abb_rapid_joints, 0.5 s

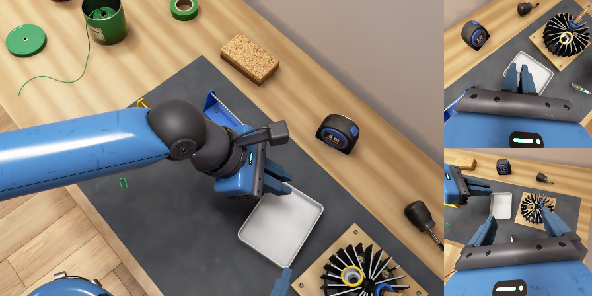R joints 25 -18 122 29 -69 135, 453 -281 1021, 69 17 -70, 29 -96 5, 94. L joints -31 18 66 18 -45 145, 572 -136 926, 43 -51 -74, -82 -57 -8, 11. Torso joints 830. Camera 325 -226 1557, 33 28 -90, 67 -74 1
T_ROB_R: MoveAbsJ [25.4,-17.7,121.6,29.1,-68.6,134.6], vmax, fine, tool0;
T_ROB_R: g_MoveTo 94.0;
T_ROB_L: MoveAbsJ [-30.9,18.3,65.8,18.2,-45.1,145.5], vmax, fine, tool0;
T_ROB_L: g_MoveTo 10.8;
Set_torso [830.2];

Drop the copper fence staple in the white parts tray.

T_ROB_R: MoveAbsJ [25.4,-17.7,121.7,29.1,-68.6,134.6], vmax, fine, tool0;
T_ROB_L: MoveAbsJ [-36.9,22.7,54.6,11.4,-37.0,163.3], vmax, fine, tool0;
T_ROB_L: g_MoveTo 0.0;
